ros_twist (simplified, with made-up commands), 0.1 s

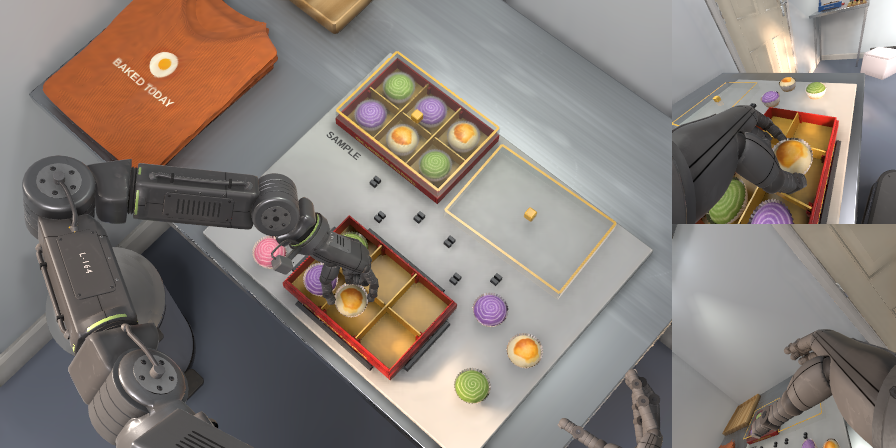R 518 -109 1135, 2 100 -3, 100 -2 5, 81, tips 13 -10 103, 18 89 104, 3 90 105, -11 90 102, -24 88 86. L 396 246 881, -24 -38 -89, -85 53 0, 29, tips 13 -10 105, 13 -68 105, 5 -37 56, -8 -35 50, -18 -34 45. Camera 155 -202 2333, 18 35 -92, 82 -57 -5

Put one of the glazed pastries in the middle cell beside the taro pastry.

right_twist: {linear: {x: 0.000, y: 0.000, z: 0.000}, angular: {x: 0.00, y: 0.00, z: 0.00}}
right_gripper: {position: 0.081}
right_thumb: {thumb_x: 0.000, thumb_y: 0.000, thumb_z: 0.000}
right_index: {index_x: 0.000, index_y: 0.000, index_z: 0.000}
right_middle: {middle_x: 0.000, middle_y: 0.000, middle_z: 0.000}
right_ring: {ring_x: 0.000, ring_y: 0.000, ring_z: 0.000}
right_little: {little_x: 0.000, little_y: 0.000, little_z: 0.000}
left_twist: {linear: {x: 0.004, y: 0.002, z: -0.025}, angular: {x: 0.00, y: 0.00, z: 0.00}}
left_gripper: {position: 0.014}
left_thumb: {thumb_x: 0.000, thumb_y: 0.000, thumb_z: 0.000}
left_index: {index_x: 0.000, index_y: 0.000, index_z: 0.000}
left_middle: {middle_x: 0.000, middle_y: 0.000, middle_z: 0.000}
left_ring: {ring_x: 0.000, ring_y: 0.000, ring_z: 0.000}
left_little: {little_x: 0.000, little_y: 0.000, little_z: 0.000}
